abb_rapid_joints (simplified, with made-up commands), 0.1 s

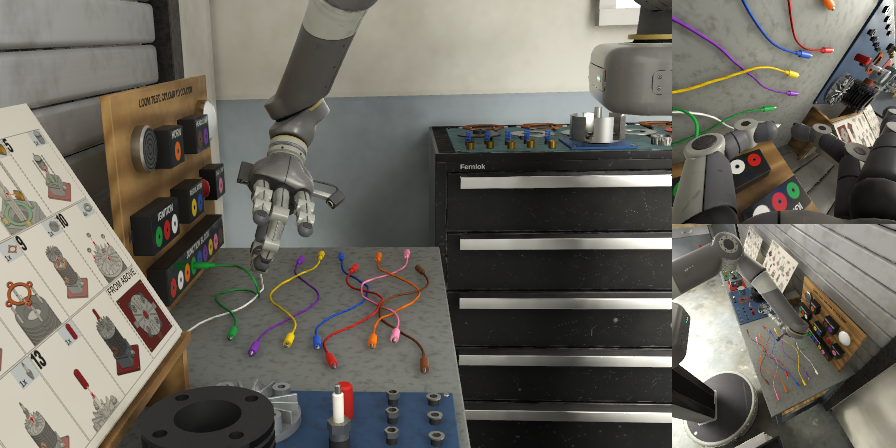R joints -32 78 -50 95 -44 -104 32, 618 140 94, 2 67 -74, -45 67 59, 16, tips 0 -20 158, 30 124 157, 0 19 160, -30 124 157. Torso joints 905. Base. Camera 275 1131 411, 22 -94 -24, -97 -22 -3
MoveAbsJ [-32.4,78.3,-50.3,95.0,-44.0,-104.3,32.3], v10, fine, tool0;
g_MoveTo 15.8;
Set_thumb [0.0,-20.3,157.5];
Set_index [30.3,124.2,157.2];
Set_middle [0.0,18.7,159.8];
Set_ring [-30.3,124.2,156.8];
Set_torso [904.6];
Set_base [0.0,0.0,0.0];

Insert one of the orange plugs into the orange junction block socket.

MoveAbsJ [-32.5,81.5,-51.7,87.5,-43.8,-108.6,20.5], v300, fine, tool0;
g_MoveTo 16.0;
Set_thumb [0.0,-20.4,157.6];
Set_index [30.3,124.3,157.1];
Set_middle [0.0,18.9,159.9];
Set_ring [-30.3,123.4,157.6];
